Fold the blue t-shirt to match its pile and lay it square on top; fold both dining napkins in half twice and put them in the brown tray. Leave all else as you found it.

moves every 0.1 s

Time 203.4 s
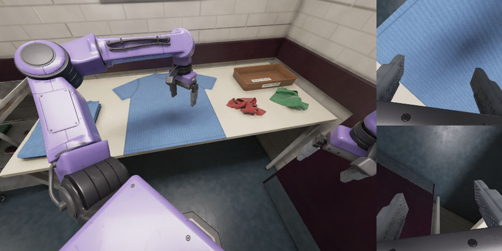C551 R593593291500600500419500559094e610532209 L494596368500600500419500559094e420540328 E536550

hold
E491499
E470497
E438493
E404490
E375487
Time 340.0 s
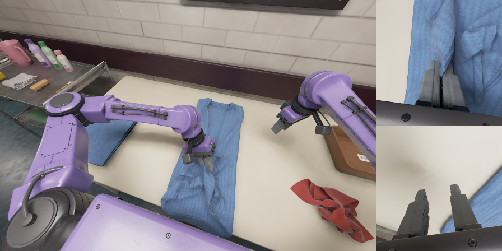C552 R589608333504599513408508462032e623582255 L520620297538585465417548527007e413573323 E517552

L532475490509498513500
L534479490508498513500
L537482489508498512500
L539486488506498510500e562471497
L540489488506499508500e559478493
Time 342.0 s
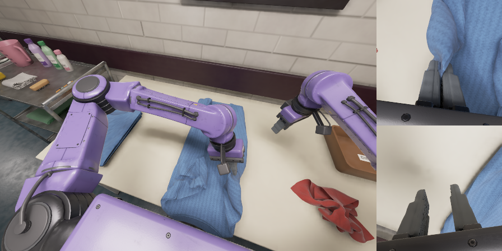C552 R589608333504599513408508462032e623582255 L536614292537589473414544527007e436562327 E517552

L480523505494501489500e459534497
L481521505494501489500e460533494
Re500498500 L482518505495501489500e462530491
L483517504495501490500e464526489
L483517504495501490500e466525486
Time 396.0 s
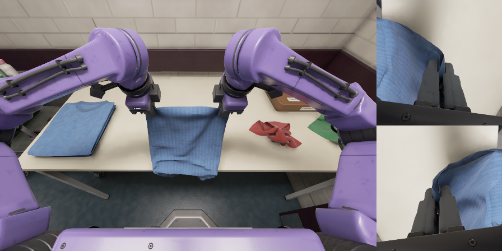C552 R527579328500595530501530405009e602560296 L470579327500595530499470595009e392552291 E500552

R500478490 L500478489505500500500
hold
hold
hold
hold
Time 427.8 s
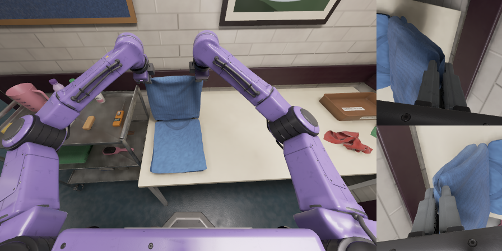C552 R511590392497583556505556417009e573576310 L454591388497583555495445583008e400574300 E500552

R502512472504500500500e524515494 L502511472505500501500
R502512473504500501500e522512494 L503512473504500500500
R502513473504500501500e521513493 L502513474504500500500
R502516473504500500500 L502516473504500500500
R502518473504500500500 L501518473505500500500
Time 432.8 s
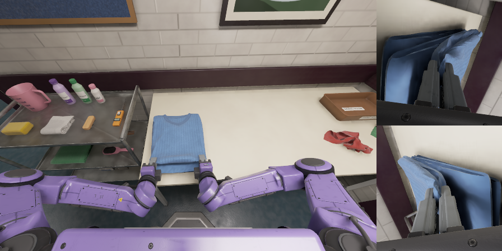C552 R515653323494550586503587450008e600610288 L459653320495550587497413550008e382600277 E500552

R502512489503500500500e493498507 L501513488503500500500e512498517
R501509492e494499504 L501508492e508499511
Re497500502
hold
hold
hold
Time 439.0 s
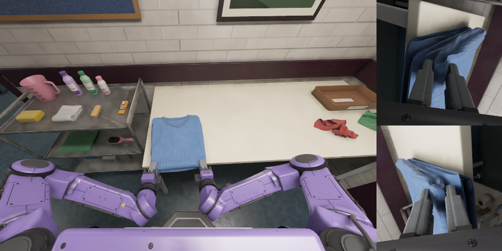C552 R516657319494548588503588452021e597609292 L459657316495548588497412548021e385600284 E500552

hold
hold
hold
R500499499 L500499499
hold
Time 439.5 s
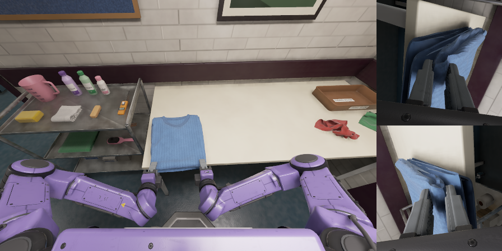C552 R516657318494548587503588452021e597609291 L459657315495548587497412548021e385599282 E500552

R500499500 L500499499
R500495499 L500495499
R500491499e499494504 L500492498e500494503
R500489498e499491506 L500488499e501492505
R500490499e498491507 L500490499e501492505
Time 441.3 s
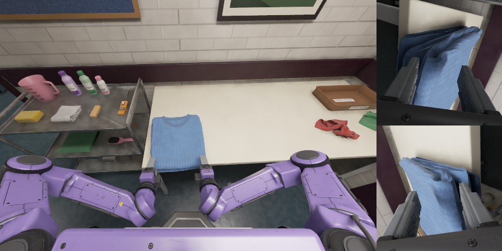C552 R516653318494548587503587452055e597606293 L459653314495549587497413548055e385596284 E500552

B484500500
B480500500
B486500500
hold
hold
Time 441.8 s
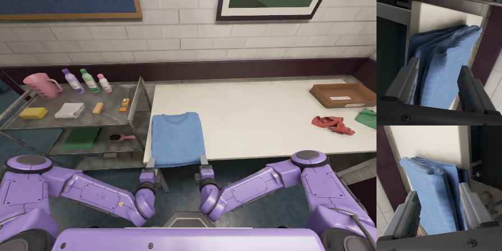C552 R516653318494548588503588452055e597606295 L459652315495548588497412548055e385596286 E500552

R500502505
hold
hold
hold
hold
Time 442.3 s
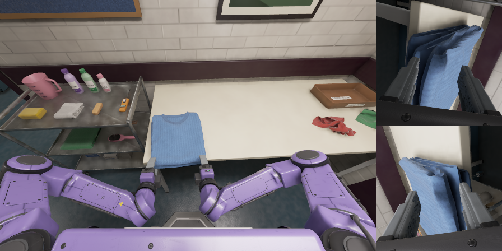C552 R516653318494548587503588452055e597606293 L459653315495548587497413548055e385596284 E500552

hold
hold
hold
hold
B493500500
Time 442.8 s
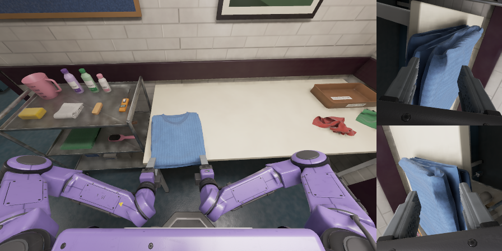C552 R516653318494548587503588452055e597606293 L459653314495549587497413548055e385596284 E500552

B480500500
B470500500
B471500500
B483500500
hold
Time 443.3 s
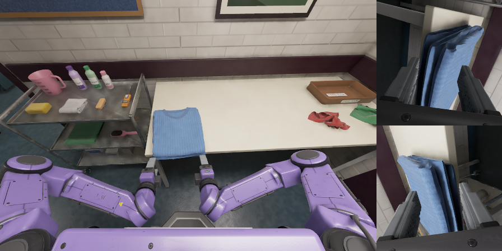C552 R516652318494548588503588452055e597606294 L459652315495548588497412548055e385596285 E500552

hold
hold
hold
hold
hold
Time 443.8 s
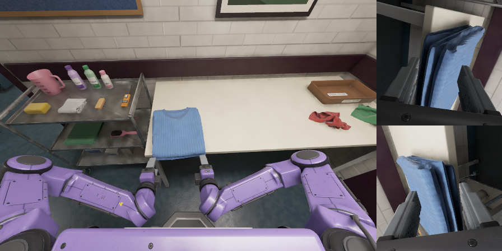C552 R516653318494548587503588452055e597606293 L459653315495548587497413548055e385596284 E500552

hold
R497506503498500500460 L504506503498500500460e505499507
R494510502496500500460e491497507 L508510503496500500460e513498515
R492513503495500500460e487493512 L511513504495500500460e515499516
R492514505495500500476e487492511 L511514505495500500482e513501513
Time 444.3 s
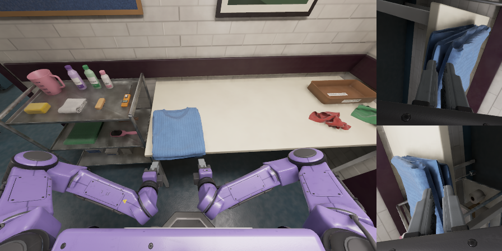C552 R514656318494552586503586449015e595605295 L461656315495552585497414552008e389596288 E500552

R493515506494500500500 L509515507494500499500
R493515507493500499500 L507515507494500499500
R494515507493500499500 L506515507493500499500
R494515508493500500500 L505515507493500500500
R495515509493500500500 L505515508493500500500
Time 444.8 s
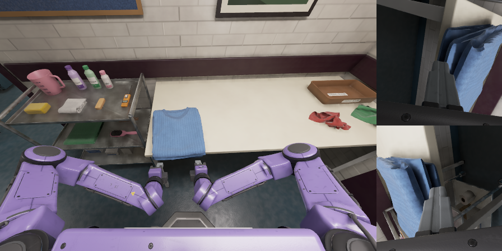C552 R511663322495560580504580440000e591603298 L465663319495560580496420560000e393595291 E500552

R496514510494500500500 L503514507494500500500
R497509507496500500500 L502509505
hold
hold
hold
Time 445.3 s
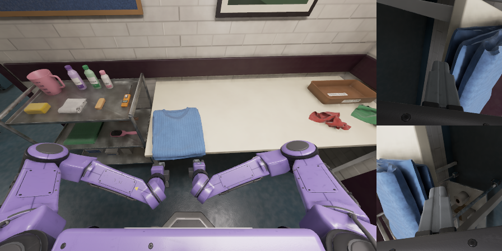C552 R510667324495564576504577436000e589602299 L466667321495564577496423564000e394595293 E500552

hold
hold
R500500505 L500500505
R500500509 L500500510
R500500513 L500500513
R501500514 L500500514
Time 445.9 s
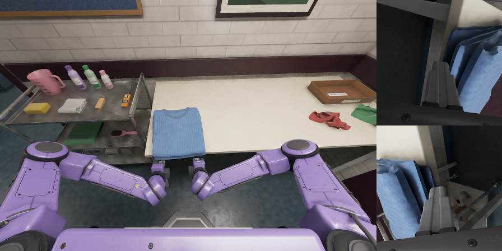C552 R510667327495564576504577436000e589600300 L466667323495564577496423564000e395594294 E500552

R501500514 L500500514
R501500513e501497501 L500500515
R500501513e501498501 L500500514
R500500513 L500500514
R500500514 L500500514
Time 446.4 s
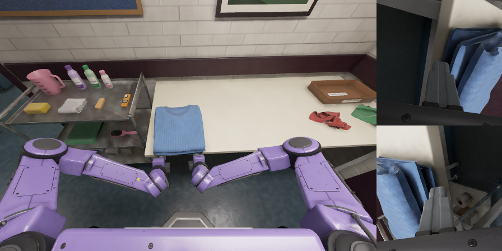C552 R510667333495564576504576436000e589598301 L466667330495564577496423564000e395591295 E500552

R500500514 L500500514
R500500513 L500500513
R500500513 L500500514
R500500513 L500500514e501498501
R500500513 L500500514e500499500
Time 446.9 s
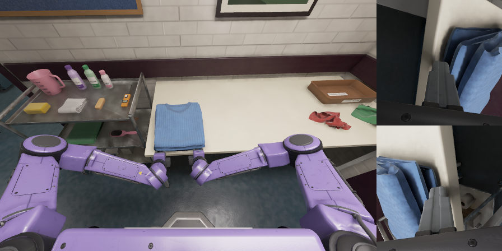C552 R510667339495564576504576436000e589596302 L466667336495564577496423564000e396589296 E500552

R500500513 L500501513
R500500513 L500501513
R500500514 L500500513
R501500514e500498501 L500500514
R500500514 L500500514
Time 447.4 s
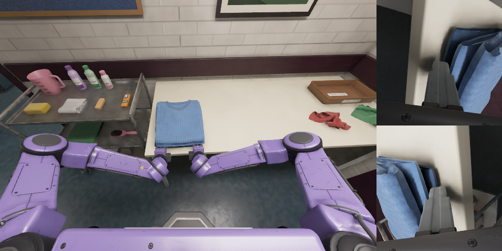C552 R510667346495564576504576436000e588594302 L466667342495564577496423564000e397588297 E500552

R501500512 L500500513
R500500508 L500500509
R500500504
hold
hold
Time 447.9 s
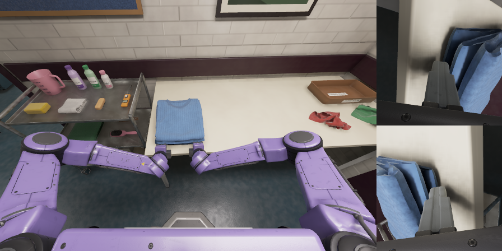C552 R510667349495564576504576436000e588594303 L466667346495564577496423564000e397587297 E500552

hold
hold
R499500499
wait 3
R502497493497500499500 L500497493497500500500
R503494487494500499500 L499494487493500499500
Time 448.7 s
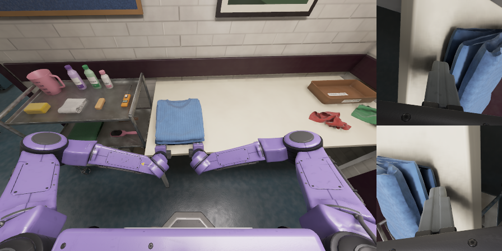C552 R510667347495566575504575434000e588593303 L466667345495566575496425566000e397587297 E500552

R506487488489500499500 L495487488489500499500
R509480494485500499500e515480498 L492480493485500499500
R512472501483500499500 L489472499484500499500
R512468503483500499500 L488468502483500499500e482470488
R511468505483500499500 L488468504482500499500
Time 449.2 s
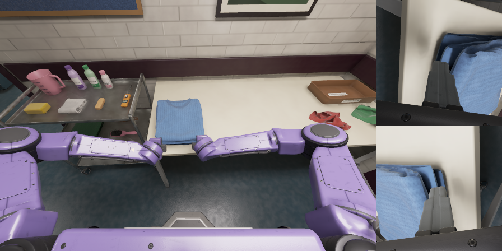C552 R515656346496582558505558419000e594584302 L461656342496581558495442581000e390576293 E500552

R510471507481500499500 L489471506481500499500
R509475513480500499500 L490475512480500499500
R506479519479500499500e494485504 L491480519479500499500e502485501
R503485526479500498500e485492508 L492484526479500499500e510491508
R501489529480500499500e479497511 L494489528480500499500
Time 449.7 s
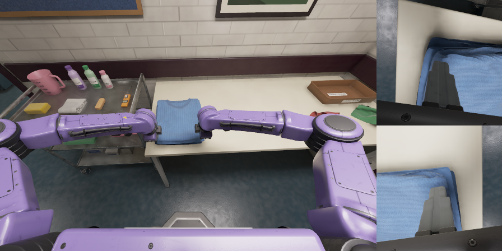C552 R518646354499596529506529405000e594575303 L457646350498596529494471595000e389568292 E500552

R500494521486500499500 L497494520486500499500
L499497509
hold
hold
hold
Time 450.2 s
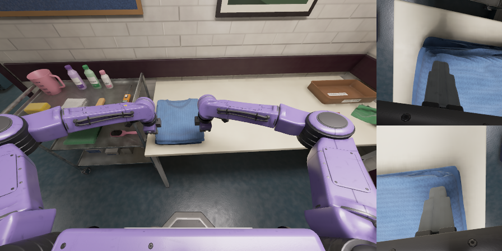C552 R518644358499598520507520402000e589574305 L456644354498598520494479598000e393567295 E500552

hold
L500501501
hold
R500500500
hold
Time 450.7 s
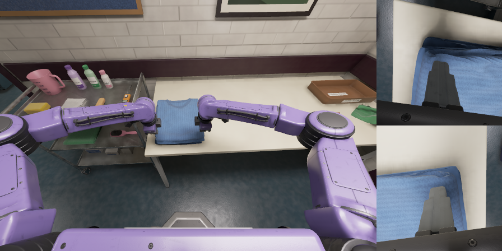C552 R518645358499598520506521402000e589574305 L456645354498598521494479598000e393567295 E500552

hold
hold
B503500500
R500500500 B513500500
B528500500
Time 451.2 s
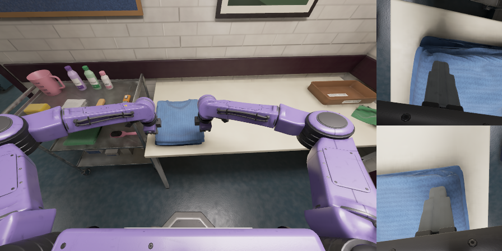C552 R518644359499598521506521402000e589574305 L457644355498598521494479598000e393567295 E500552

B542500500
B553500501
B559500501
B562500501
B560500500
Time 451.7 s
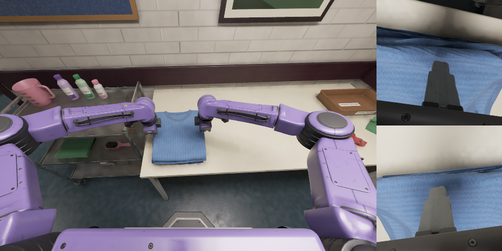C552 R518645358499598520506520402000e589574301 L457645354498598520494480598000e393567291 E500552

B555500500
B545500500
B533500500
B518500500
hold
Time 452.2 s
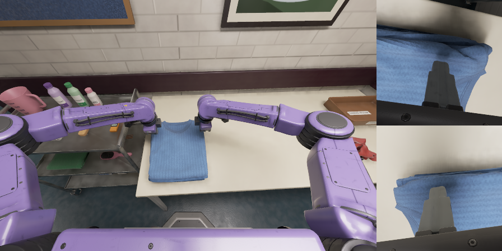C553 R518645357499598520506520402000e589574303 L457645353498598520494480598000e393567293 E500552

hold
hold
hold
hold
hold
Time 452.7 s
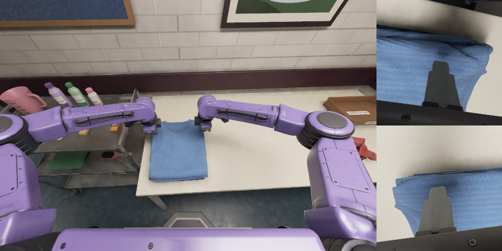C552 R518645358499598520506520402000e589574304 L457645354498598520494480598000e393567294 E500552

hold
hold
R489500507497500500540 L505500509497500500540
R478501516493500500540 L510501518493500500540
R469501522490500499540 L515501525490500499540
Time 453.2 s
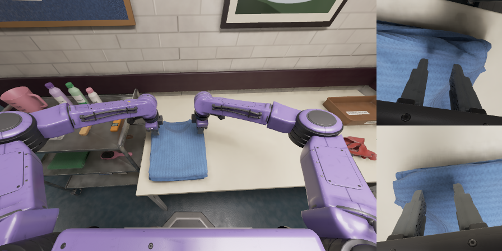C552 R513645362499599515506515401053e584575307 L459645358498599515494485599041e396567298 E500552

R470502522488500499530 L515503524488500499538
R475504515489500499500 L512505518489500499500
R484508508491501500500e466512504 L509508511490500499500
R492513503495501500500e479514502 L506513505
R497516501 L503516502
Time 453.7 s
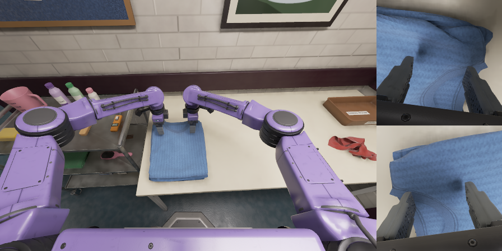C552 R504649367500600500506500400070e565579310 L463649364500600500494500600070e409570305 E500552

R499518501 L501518500500500500500
R499516500 L500516500
R500514500 L500514499e501509501
R500511500500500500500 L500512499e500508501
R501511500 L500510500e501507501
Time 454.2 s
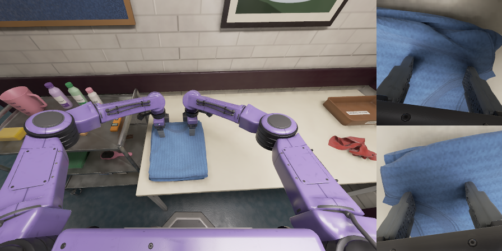C552 R504655367500600501506501400070e564582310 L464655364500600500494500600070e410574305 E500552

R500510500e499505499 L500509500e501506501
Re499504499 L500507500
R500502500
hold
hold
hold
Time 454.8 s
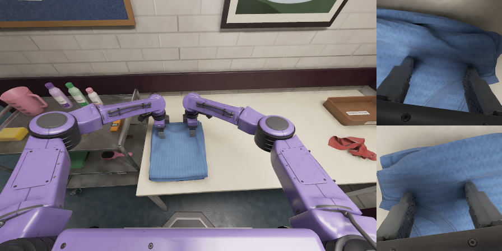C552 R504658367500600500506500400070e563584310 L464658364500600500494500600070e410575306 E500552

hold
R500491500 L500490500
R500481500 L500481500
R501473500 L499473500e495489498
R502472499 L498473498e493491497
R506472496 L495472496e489488494
